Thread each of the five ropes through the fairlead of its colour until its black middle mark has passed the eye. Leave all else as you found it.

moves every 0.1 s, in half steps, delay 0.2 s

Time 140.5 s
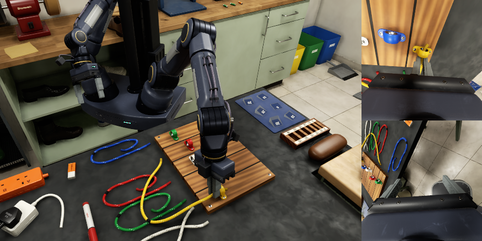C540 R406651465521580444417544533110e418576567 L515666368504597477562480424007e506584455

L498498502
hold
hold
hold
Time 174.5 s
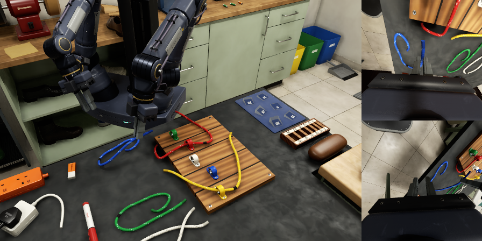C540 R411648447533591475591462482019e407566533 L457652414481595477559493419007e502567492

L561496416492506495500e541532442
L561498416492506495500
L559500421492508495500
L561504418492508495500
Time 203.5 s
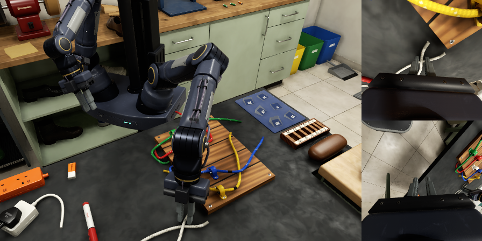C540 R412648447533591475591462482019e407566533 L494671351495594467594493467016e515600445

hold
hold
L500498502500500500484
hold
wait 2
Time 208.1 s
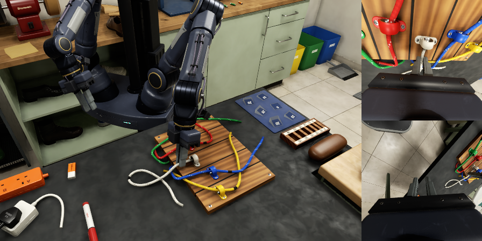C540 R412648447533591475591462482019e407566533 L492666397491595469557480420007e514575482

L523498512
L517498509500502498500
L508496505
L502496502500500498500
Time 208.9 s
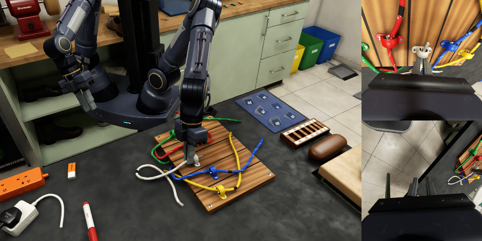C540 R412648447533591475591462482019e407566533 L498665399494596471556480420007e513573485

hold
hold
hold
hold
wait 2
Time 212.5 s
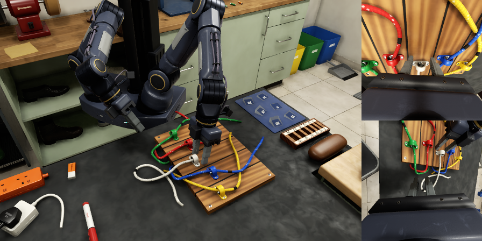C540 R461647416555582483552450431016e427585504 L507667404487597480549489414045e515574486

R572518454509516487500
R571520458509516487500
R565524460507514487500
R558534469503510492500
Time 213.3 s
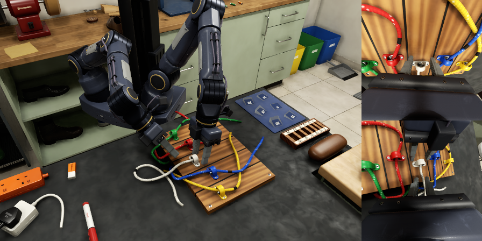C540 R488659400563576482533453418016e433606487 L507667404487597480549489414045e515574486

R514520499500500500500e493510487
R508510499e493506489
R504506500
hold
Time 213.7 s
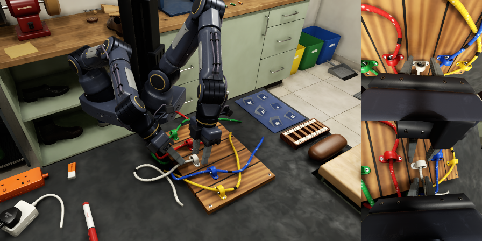C540 R493665398563576482533453418016e433610484 L507667404487597480549489414045e515574486

R500500502
hold
hold
R500500502500500500483
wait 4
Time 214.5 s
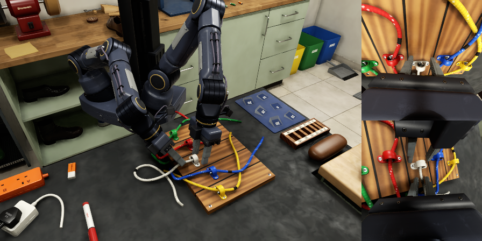C540 R493666398562576482533454418016e433611483 L507667404487597480549489414045e515574486

hold
R503496506
R509494509
R515494513
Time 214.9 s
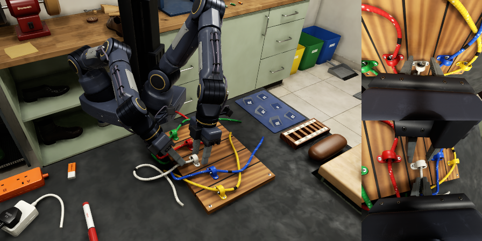C540 R493666398562576482533454418006e433611483 L507667404487597480549489414045e515574486

R519494512
R517498511e500500502
R509498507
R503498506
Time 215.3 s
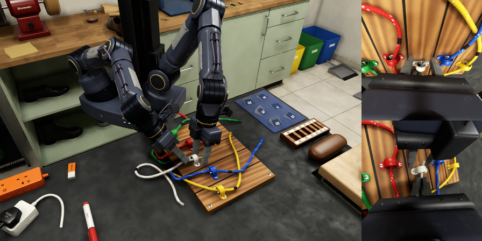C540 R496665400563576482533454418006e434611484 L507667404487597480549489414045e515574486

R500498504
hold
hold
hold
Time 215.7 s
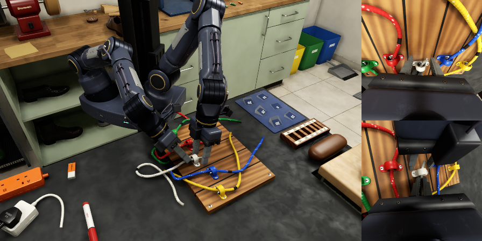C540 R498665400563576482533454418006e434610484 L507667404487597480549489414045e515574486

L498498502500500500460
L498498502500500500460
L498498502500500500460
hold
L500498502500500500467
hold
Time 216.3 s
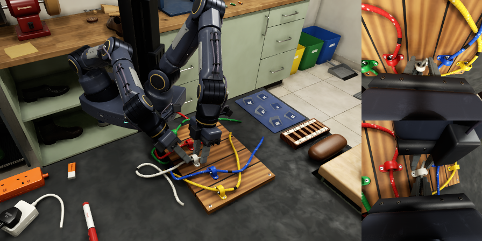C540 R498665400562576482533454418006e434611484 L507667404487597480549489414026e515574486

hold
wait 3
R498498504500500500514
hold
hold
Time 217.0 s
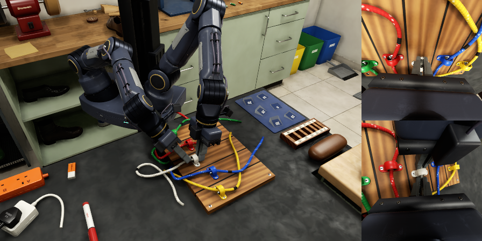C540 R498665400563576482533454418006e434611484 L507667404487597480549489414007e515574486

R500498502
R494488503 L507494507500500498500
R486470505 L524488518500500496500
R473448512 L543482530499498492500
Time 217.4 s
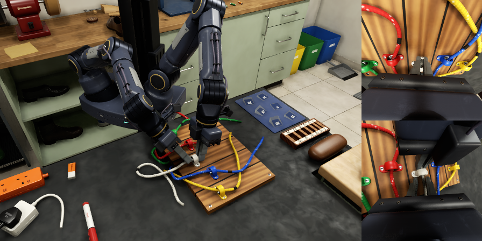C540 R498665401563576482533454418020e434611484 L507667404487597480549489414007e515574486

R463434517 L560480539499498490500
R448438525496496502500 L574482544501498486500
R434458532491488509500 L581488549500498482500
R421478543487480515500 L585492551500498478500
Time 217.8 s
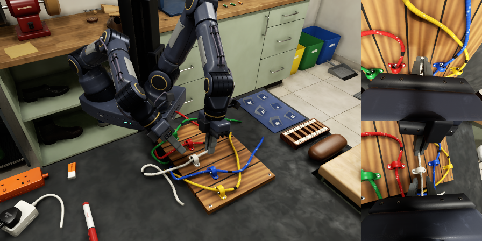C540 R492654403563576482533453418020e432604487 L517664410493598480549486414007e510570490

R410488550486476519500 L585494553500498476500
R404492552484476519500 L585494551500498476500
R404492552484476519500e486454551 L585494551498496478500
R404492552486476519500e486460549 L582498549498496480500
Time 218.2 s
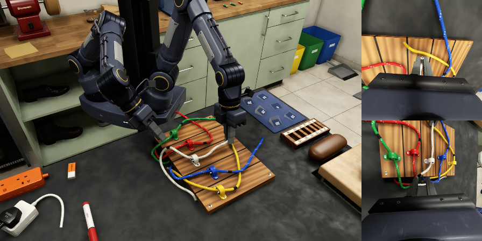C540 R477650410558580483547450427020e429591496 L533663419506598480548480415007e501566493

R402492553486476519500 L578504547498498482500
R400492553484474521500 L574510546501498484500
R402492553484474519500 L568516542501498488500
R402492551484476519500 L559520537499500490500
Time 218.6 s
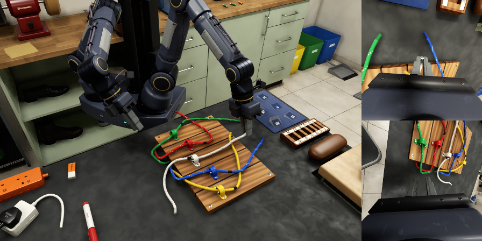C540 R455648422549585482566450444020e424581507 L552663430521595479546471416007e497565493

R402492551484476519500 L549520532499500492500
R402492551486476521500 L532512523
R404492550486476521500 L515506511
R415492543487480517500 L504500504
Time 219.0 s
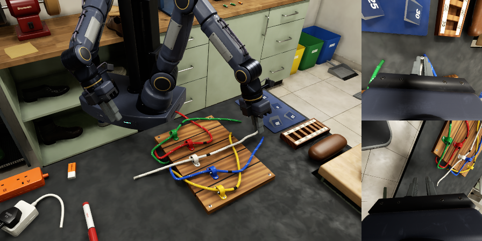C540 R438647431542589480579453461020e417573518 L563667436527594480545469416007e501567493

R436494532489484513500
R460496520493490509500
R483498510
R492498503
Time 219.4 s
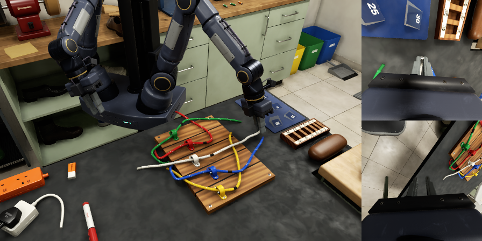C540 R420646440534591477589461478020e410568527 L565668437528594480545469416007e502567492

R498500500500500502500
hold
R500498502
hold
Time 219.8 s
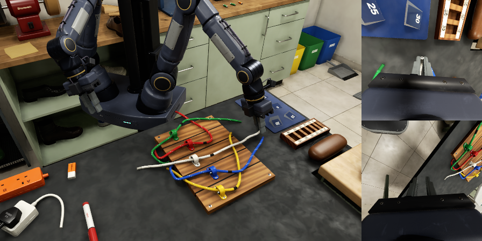C540 R418646440533591477590462479020e409567528 L565668437528594480545469416007e502567492

R498498502
L498498502500500500524
hold
hold
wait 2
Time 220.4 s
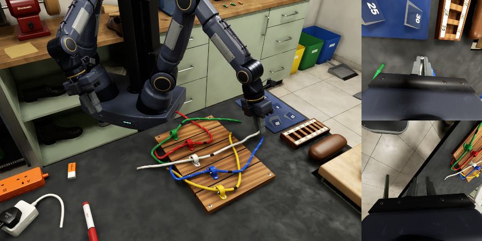C540 R418646440533592477590462479020e409568528 L565668437528594480545469416008e502567492

hold
L498494502
L496480504
L495462506
L491442509
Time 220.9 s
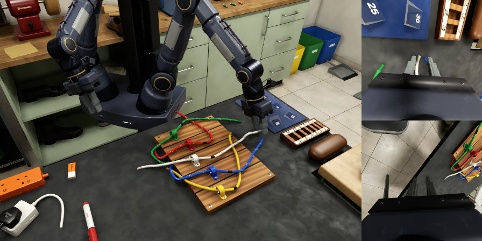C540 R418646440533592477590462479020e409568528 L565668437528594480545469416031e502567492

L485426511
L472422520
L460422529e410486504
L453428534
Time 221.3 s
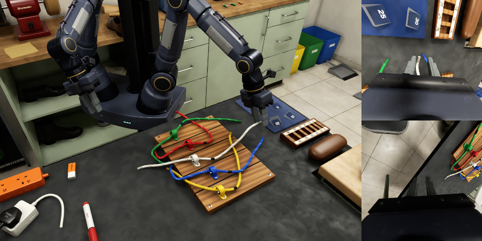C540 R418646440533592477590462479020e409568528 L563657439528594480545469416031e493564493

L455436534
L462452527
L472464522
L483480513
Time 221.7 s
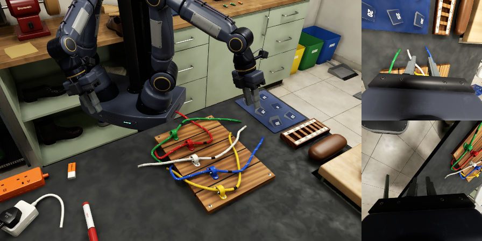C540 R418646440533592477590462479020e409568528 L555642445528594480545468416031e474562495

L493490507500500500500
hold
hold
hold
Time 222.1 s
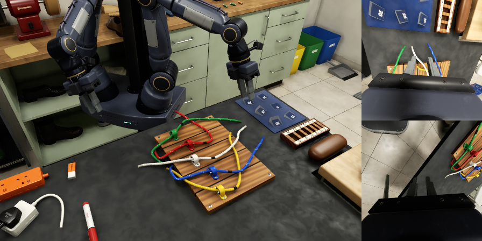C540 R418646440533592477590462479020e409568528 L551638447528594480545469416031e468562496

hold
hold
hold
hold
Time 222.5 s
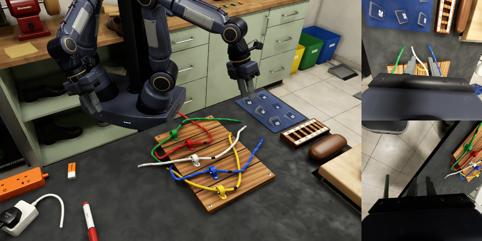C540 R418646440533592477590462479020e409568528 L551638447528594480545469416031e468562496

hold
hold
hold
hold
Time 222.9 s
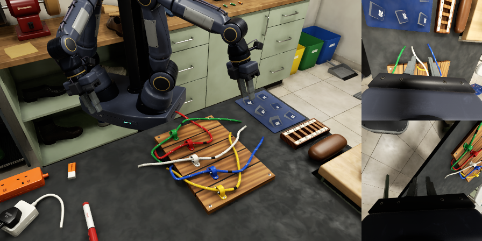C540 R418646440533592477590462479020e409568528 L551638447528594480545469416031e468562496

done
